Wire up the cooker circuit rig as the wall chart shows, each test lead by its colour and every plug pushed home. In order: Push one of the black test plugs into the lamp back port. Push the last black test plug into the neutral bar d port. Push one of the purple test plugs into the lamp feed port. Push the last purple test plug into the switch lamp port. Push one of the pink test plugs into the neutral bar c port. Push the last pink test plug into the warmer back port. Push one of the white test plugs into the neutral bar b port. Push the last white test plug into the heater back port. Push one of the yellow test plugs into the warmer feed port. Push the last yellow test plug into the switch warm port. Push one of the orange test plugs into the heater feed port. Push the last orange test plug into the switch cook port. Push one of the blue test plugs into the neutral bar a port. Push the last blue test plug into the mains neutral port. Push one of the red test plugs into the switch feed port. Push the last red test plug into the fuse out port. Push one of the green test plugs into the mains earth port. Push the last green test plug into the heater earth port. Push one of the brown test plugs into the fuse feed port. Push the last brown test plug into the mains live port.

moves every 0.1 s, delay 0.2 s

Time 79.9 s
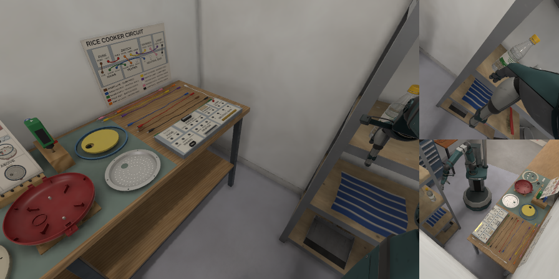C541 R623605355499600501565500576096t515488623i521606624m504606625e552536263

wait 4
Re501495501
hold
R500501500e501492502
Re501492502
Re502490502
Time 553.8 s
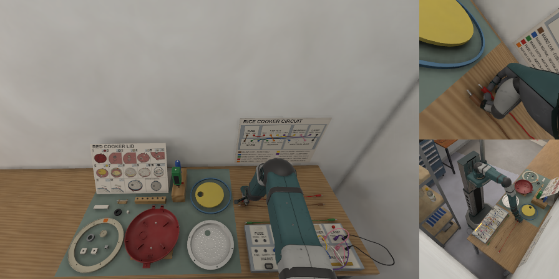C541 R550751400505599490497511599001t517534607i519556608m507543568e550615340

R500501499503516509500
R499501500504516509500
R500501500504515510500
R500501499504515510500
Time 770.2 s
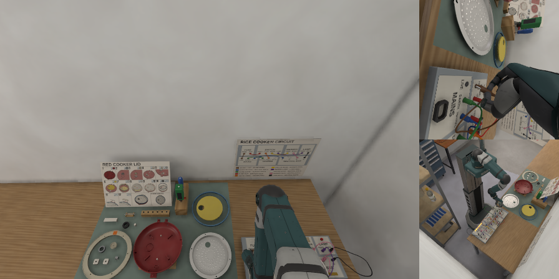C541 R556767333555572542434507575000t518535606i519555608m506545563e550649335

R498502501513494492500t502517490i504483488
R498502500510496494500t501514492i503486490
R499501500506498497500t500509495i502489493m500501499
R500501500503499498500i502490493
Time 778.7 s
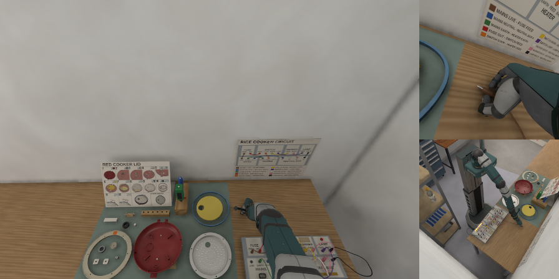C541 R553789409475596512543500590013t518527606i517566608m506543574e553666327

hold
Ri501495500
Ri501495500
Rt500501500i501495500
Rt500502500i500495500
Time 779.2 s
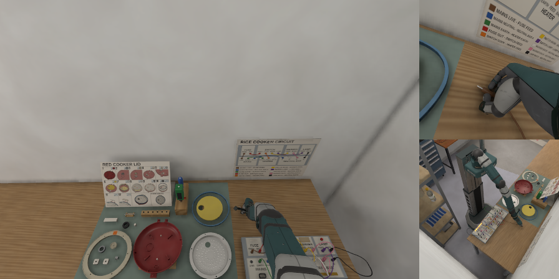C541 R553789409475596512543500590006t518532606i518562608m506543574e553666327

Rt500503500i500495500
Rt500503500i500497500
Rt500500499i500498498
Rm500500497
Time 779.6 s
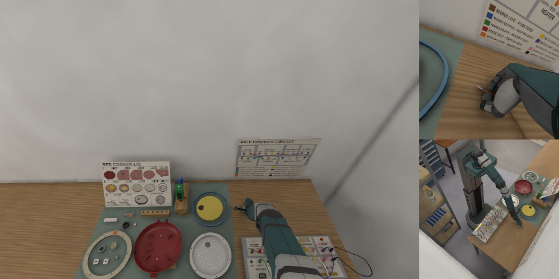C541 R553789409475596512543500590001t517534607i518557609m506543574e553665327

Rt501502499i501496498
Ri500497499m500500497
Rm500500497
Rt500502499
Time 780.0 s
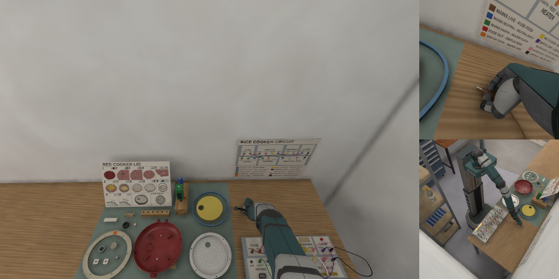C541 R553789409475596512543500590001t518534606i519556608m506543572e553666327

Rm500500498
hold
hold
R500500500501503502500
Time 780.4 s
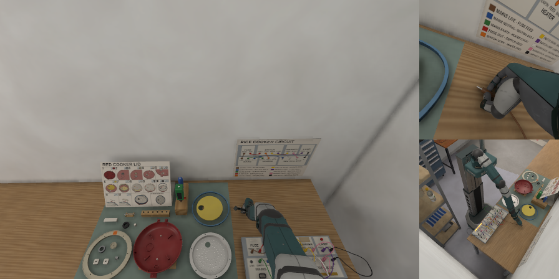C541 R553789409475596512543500590000t518534606i519556608m507543569e553665327

R500500500503506505500
R500500499504509508500
R500501499506512510500
R501501499507513511500
